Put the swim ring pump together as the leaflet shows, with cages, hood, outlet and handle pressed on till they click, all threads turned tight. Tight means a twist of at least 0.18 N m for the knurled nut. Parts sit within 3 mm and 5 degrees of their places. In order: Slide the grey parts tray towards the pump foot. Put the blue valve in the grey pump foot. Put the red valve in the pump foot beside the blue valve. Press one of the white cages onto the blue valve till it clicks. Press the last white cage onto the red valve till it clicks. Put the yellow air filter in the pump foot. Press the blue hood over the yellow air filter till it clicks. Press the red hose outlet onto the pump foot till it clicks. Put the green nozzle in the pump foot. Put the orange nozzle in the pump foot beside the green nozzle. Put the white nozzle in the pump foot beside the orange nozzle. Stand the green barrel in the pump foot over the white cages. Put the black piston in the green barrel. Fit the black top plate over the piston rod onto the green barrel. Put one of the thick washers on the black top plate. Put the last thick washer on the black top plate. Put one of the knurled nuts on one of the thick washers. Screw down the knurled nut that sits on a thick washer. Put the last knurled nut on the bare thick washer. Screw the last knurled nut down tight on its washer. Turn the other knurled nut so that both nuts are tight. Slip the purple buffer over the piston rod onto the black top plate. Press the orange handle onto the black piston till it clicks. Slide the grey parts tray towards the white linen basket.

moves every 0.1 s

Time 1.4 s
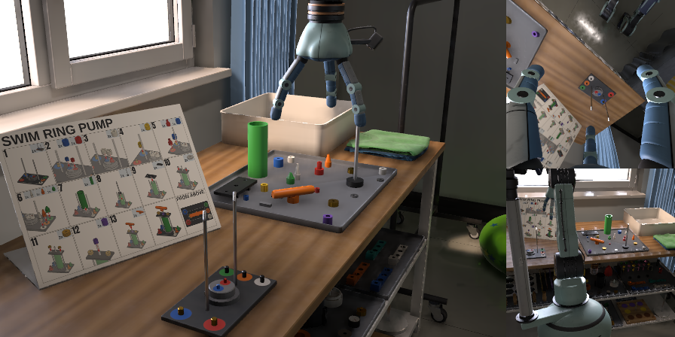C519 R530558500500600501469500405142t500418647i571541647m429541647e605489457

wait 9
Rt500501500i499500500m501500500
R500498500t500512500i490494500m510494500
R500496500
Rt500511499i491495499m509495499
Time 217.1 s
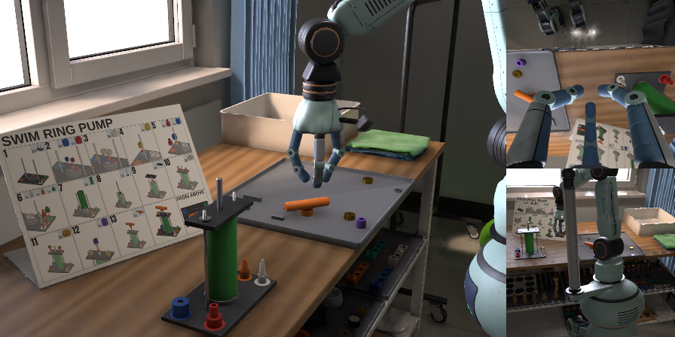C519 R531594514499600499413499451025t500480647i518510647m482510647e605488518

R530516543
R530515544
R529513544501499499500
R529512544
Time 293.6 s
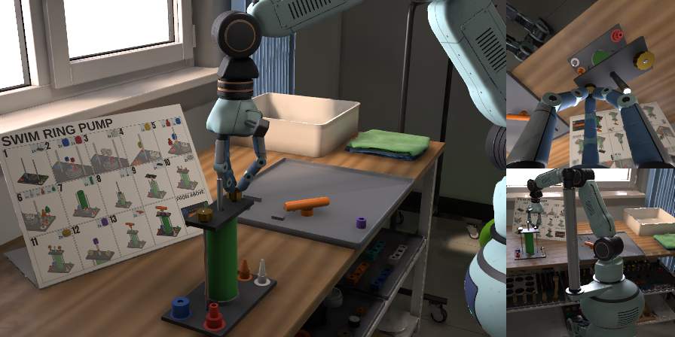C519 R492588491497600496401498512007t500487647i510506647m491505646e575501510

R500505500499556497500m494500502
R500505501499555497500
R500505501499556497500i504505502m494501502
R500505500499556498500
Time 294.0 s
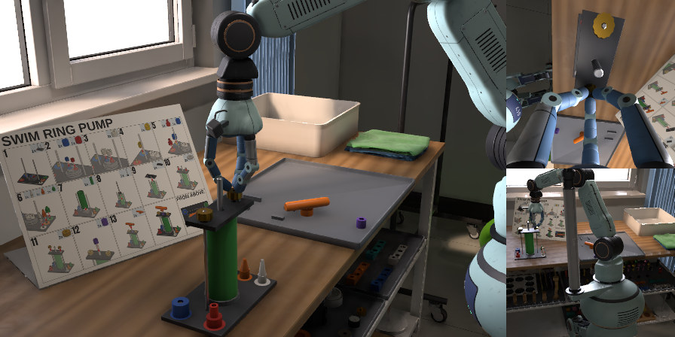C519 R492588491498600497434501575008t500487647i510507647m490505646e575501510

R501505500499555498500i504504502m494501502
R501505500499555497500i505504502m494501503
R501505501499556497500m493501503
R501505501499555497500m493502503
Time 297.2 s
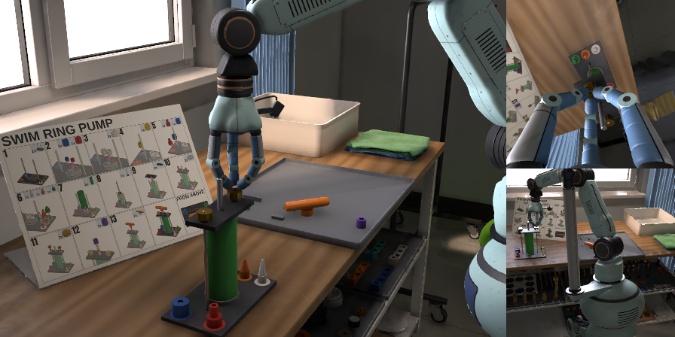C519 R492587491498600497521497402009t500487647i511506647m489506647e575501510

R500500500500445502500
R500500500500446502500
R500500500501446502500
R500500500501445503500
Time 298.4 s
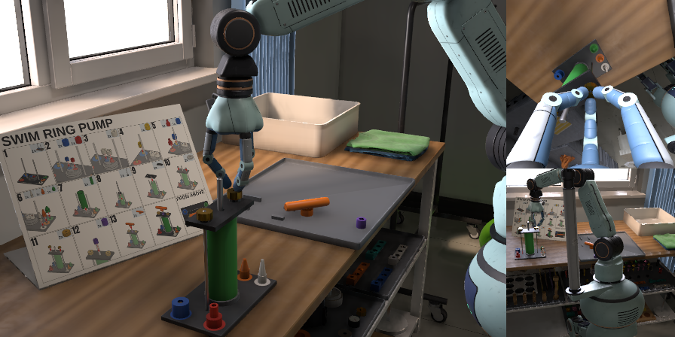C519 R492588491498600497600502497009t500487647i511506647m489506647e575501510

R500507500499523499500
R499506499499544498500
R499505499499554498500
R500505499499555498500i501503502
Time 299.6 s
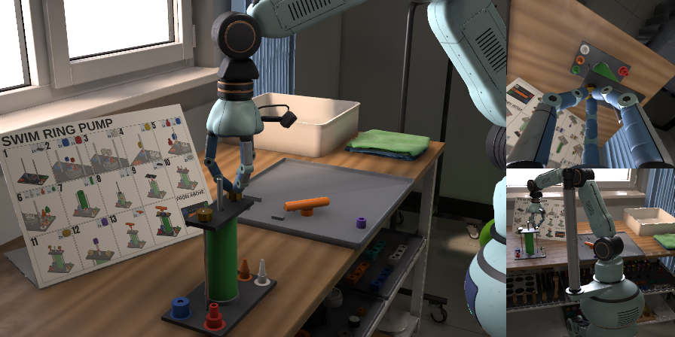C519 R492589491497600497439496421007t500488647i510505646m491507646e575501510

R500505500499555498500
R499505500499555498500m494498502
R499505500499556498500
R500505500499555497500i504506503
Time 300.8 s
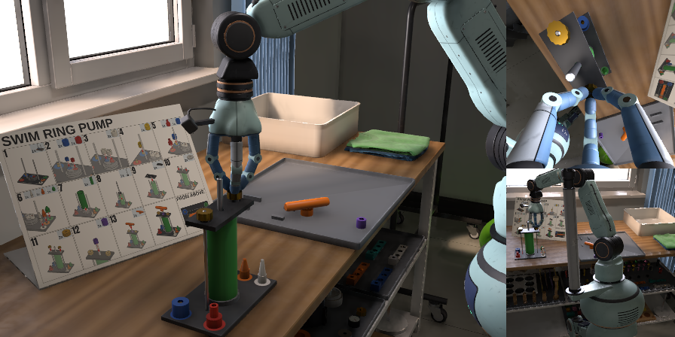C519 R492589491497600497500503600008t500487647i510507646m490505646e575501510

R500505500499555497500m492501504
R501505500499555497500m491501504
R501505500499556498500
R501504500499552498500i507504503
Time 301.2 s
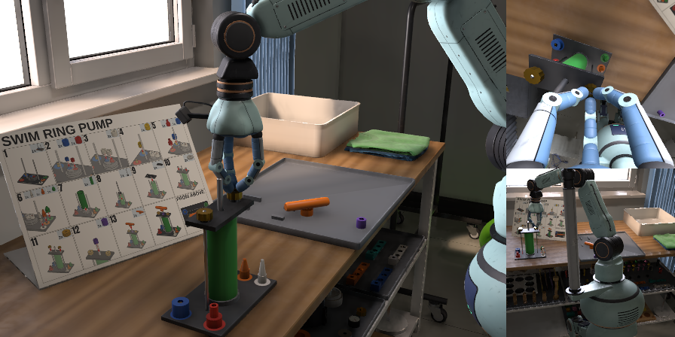C519 R492589491497600497574504568008t500487647i510507646m490505646e575501510

R500501500499532498500
R500497499500508499500m491502503
R500497499500480501500i503502502
R501498500501457502500i496498499m499501500
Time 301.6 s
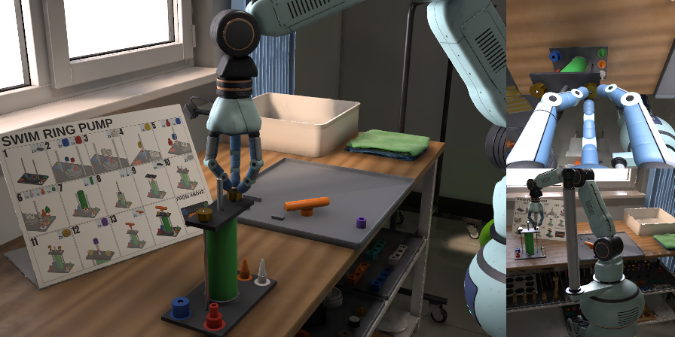C519 R492588491498600496583504556018t500487647i516510649m482506649e575501510

R501500501501447502500i495496498m505500498
R500500500501445502500m507500498
R499500500501445502500m506500498
R500500500501445502500
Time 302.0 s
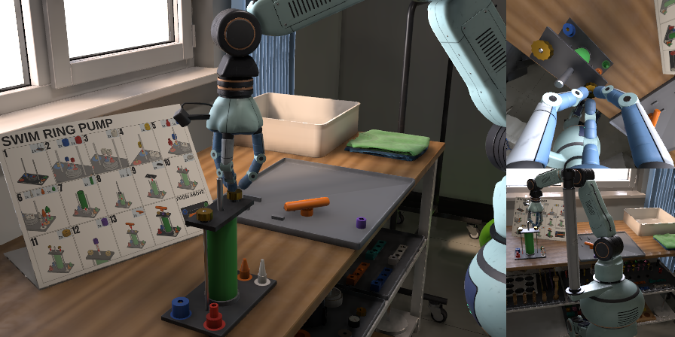C519 R492588491498600497526504596012t500487647i512507647m487507648e575501510

R500500500501445502500i499500499
R500500500501445502500
R500500500501445501500
R500500500501446501500
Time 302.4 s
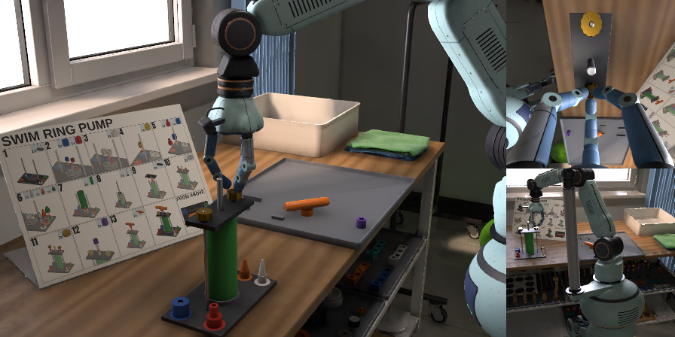C519 R492587491498600497438501579009t500487647i511506646m489507647e575501510

R500500500500445502500
R500500500500445502500
R500500500501446502500
R500500500501445502500
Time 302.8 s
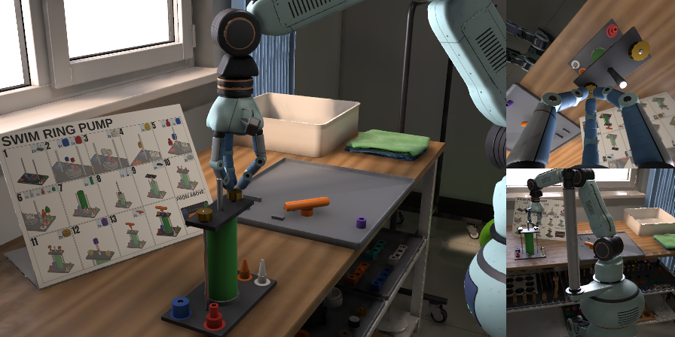C519 R492587491498600497400498508009t500487647i511507646m489507647e575501510

R500500500501445502500
R500500500501446502500
R500500500501445502500
R500500500501445502500
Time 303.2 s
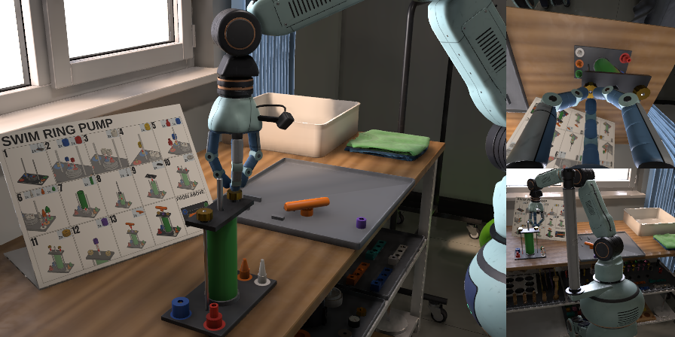C519 R492587491498600496427496432009t500487647i511507646m489507647e575501510

R500500500501445502500
R500500500501445502500
R500500500501445502500
R500500500501445502500
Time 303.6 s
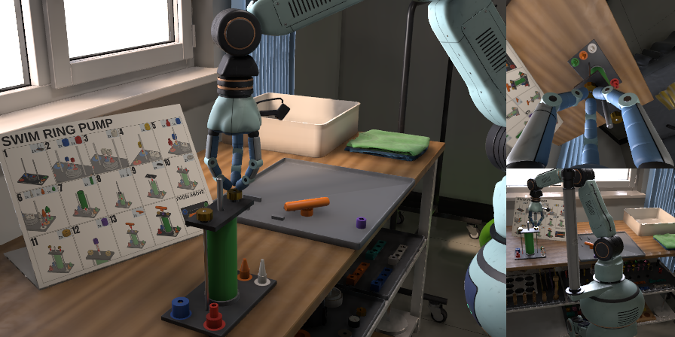C519 R492587491498600496501496400009t500487647i511507646m489507647e575501510

R500500500501445502500
R500500500501445502500
R500500500501445502500
R500500500501445502500
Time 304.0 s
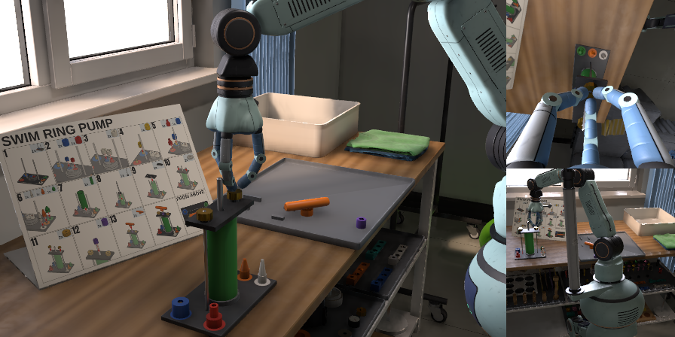C519 R492587491498600496574499433009t500487647i511507646m489507647e575501510

R500500500501445502500
R500500500501448502500
R500500500500468501500
R500500500500489501500
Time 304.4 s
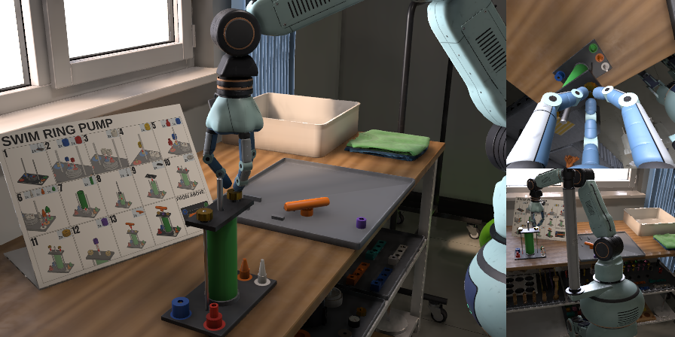C519 R492587491498600496600501495009t500487647i511507646m489507647e575501510

hold
R500500500500500500500
hold
R500501500
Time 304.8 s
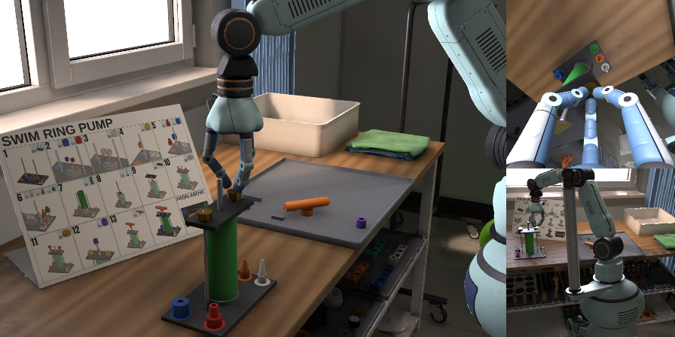C519 R492587491498600496600502496009t500487647i511507646m489507647e575501510

R500505500
R500508500500504500500
R500506500500523499500
R500506500499543498500i500500501m500499500
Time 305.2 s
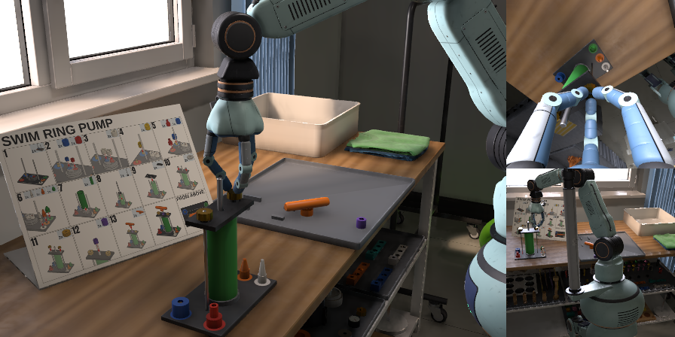C519 R492589491498600497598502482009t500487647i511505646m490507646e575501510

R500505499499553498500
R500505499499555498500
R499505499499555498500i501503502m498498501
R499505500499556498500
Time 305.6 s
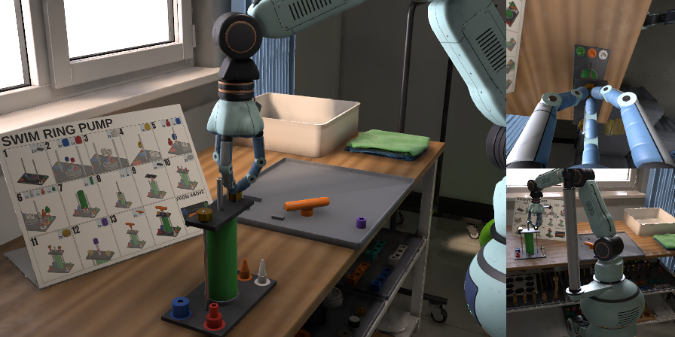C519 R492589491497600496555498417008t500487647i510504645m491507646e575501510

R499505500499555497500i501504502
R499505500499556497500i501505502m497498501
R499505500499556498500
R500505500499556498500i501506502
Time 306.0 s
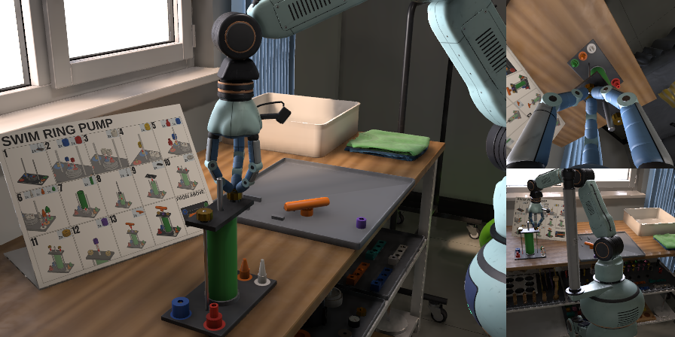C519 R492589491497600496476496403007t500488647i511504646m491507646e575501510

R499505500499556497500m496498501
R499505500499555497500i501506502
R499505500499555498500
R500505500499556498500m495498502
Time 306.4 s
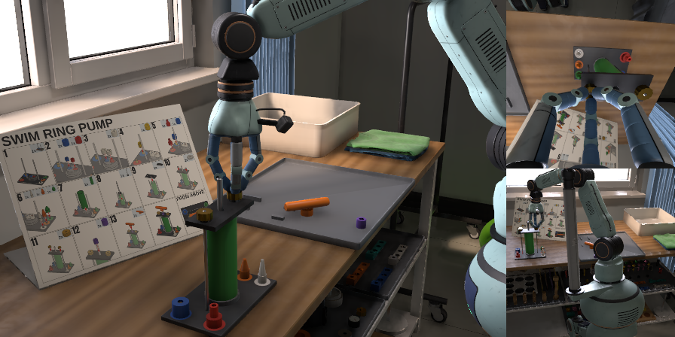C519 R492589491497600496412496452008t500487647i510506646m491506646e575501510

R500505500499556497500i502506502
R500505500499555497500
R500505501499556498500
R500505500499556498500m494499503
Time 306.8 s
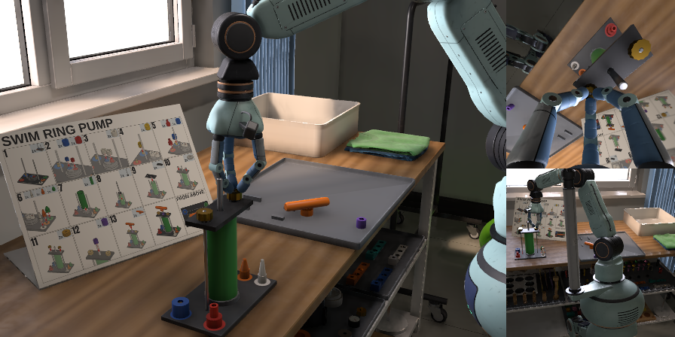C519 R492589491497600496405499532008t500487647i510507646m491505646e575501510

R500505500499556497500i503504503
R500505500499556497500
R500505500499555497500i504504503m493500503
R501505500499555497500
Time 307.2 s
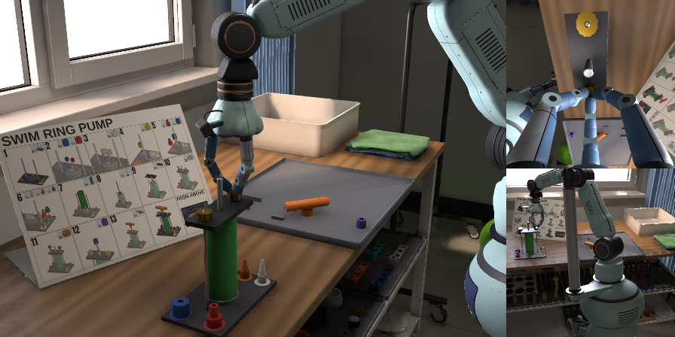C519 R491589491497600496460502592007t500487647i509507647m490505646e575501510

R501505500499555497500i505504502
R501505500499555498500i505503502m493501503
R501505500499556498500i505503502
R501505500499556497500
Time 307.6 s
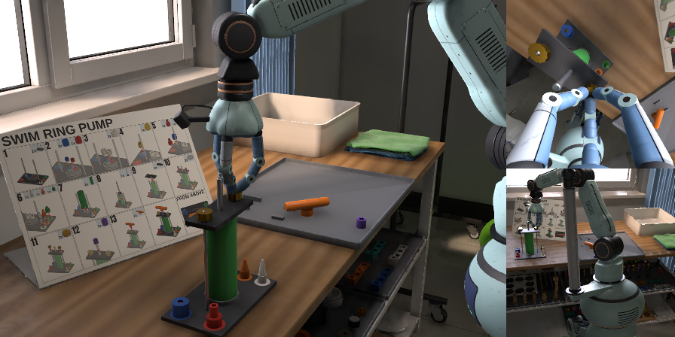C519 R492589491497600496530504595008t500487647i510507646m490505646e575501510

R500505500499556497500i505503503m492502503
R500504499499551498500
R501501499499532498500i506503503
R501497499500509499500
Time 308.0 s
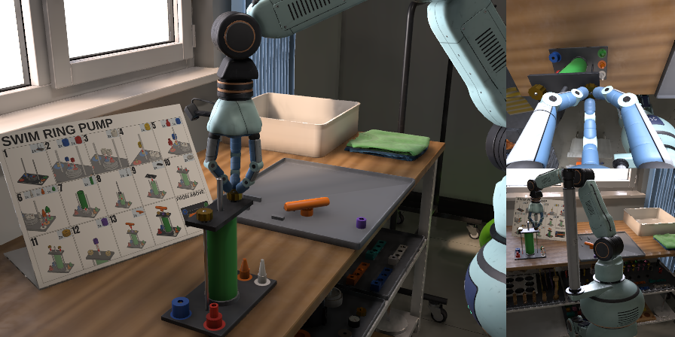C519 R492588491498600496589504546011t500487647i511506647m486506648e575501510

R500497500500480501500m498501501
R500498500500457502500i501501500m504500498
R500500501501447502500i497498498m506500498
R500500500501445502500i496498498
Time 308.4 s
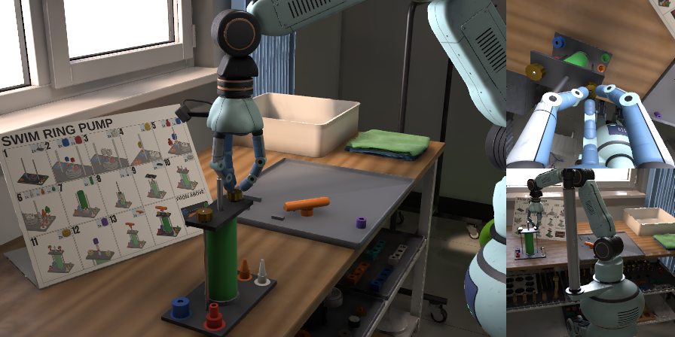C519 R492588491498600496563504578015t500487647i515509649m485507648e575501510

R500500500501445502500i497498498
R500500500501445502500
R500500500501445502500
R500500500501445502500
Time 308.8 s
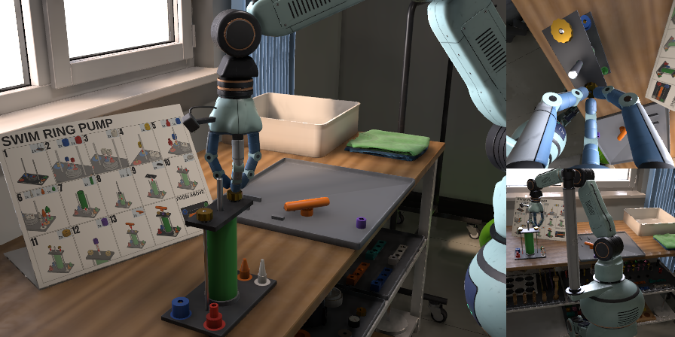C519 R492588491498600497475503597010t500487647i511507646m489507647e575501510

R500500500501445502500
R500500500501445502500
R500500500501446502500
R500500500501446502500
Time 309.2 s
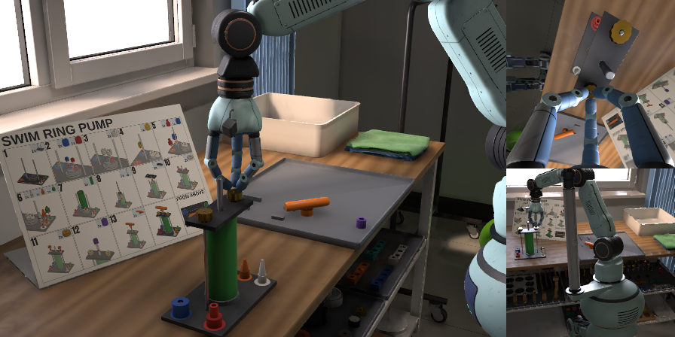C519 R492588491497600497412499547010t500487647i511506646m489507647e575501510

R500500500501445501500
R500500500501445501500
R500500500501445502500
R500500500501446502500
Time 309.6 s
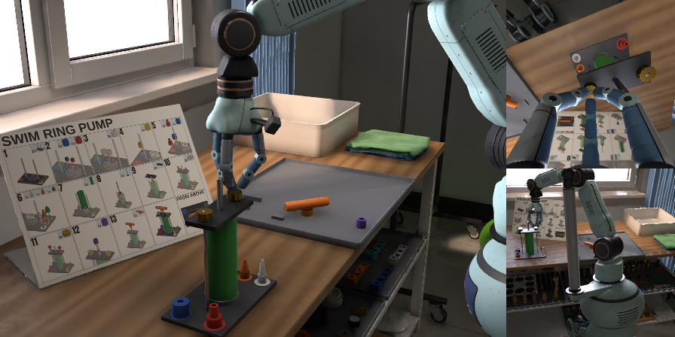C519 R492588491498600497406497467010t500487647i511506646m489507647e575501510

R500500500501445502500
R500501500501445502500
R500500500501446502500
R500500500501445502500
